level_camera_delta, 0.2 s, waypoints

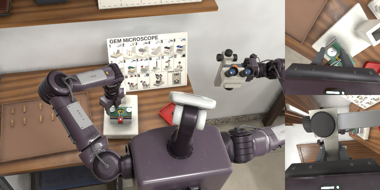R 417 1060 926, -100 0 -2, 0 100 0, 30. L -86 1268 841, 0 100 0, 70 0 71, 44. Base. Camera 1404, 4 81 59, 100 -4 0

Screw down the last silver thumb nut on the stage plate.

R499497500500500500470 L497485501500493499500 B500500500
